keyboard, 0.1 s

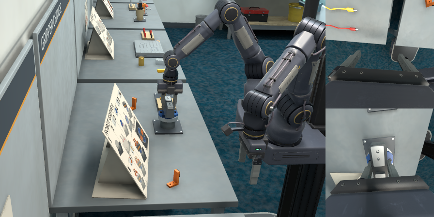R 65 809 1703, 0 100 0, 99 0 11, 40. L 298 714 1072, 0 100 0, -11 0 99, 110. Base. Camera 921, 2 43 90, 100 -5 0

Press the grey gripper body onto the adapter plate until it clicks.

R> z11
